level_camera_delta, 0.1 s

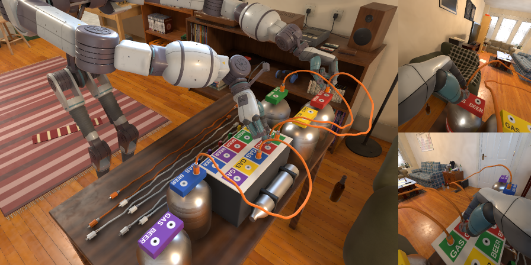R 217 565 677, 53 80 -27, -33 -10 -94, 2, tips 22 42 153, 24 72 154, 8 56 78. L 496 517 937, 8 71 -70, -99 12 0, 0, tips 21 -45 152, 24 -75 155, 9 -56 78. Base. Camera 781, -1 63 78, 100 1 0

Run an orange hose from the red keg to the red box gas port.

R500500500500500500498t502517495i503483494m500500500 L500500500t504481494i503518494m500499499
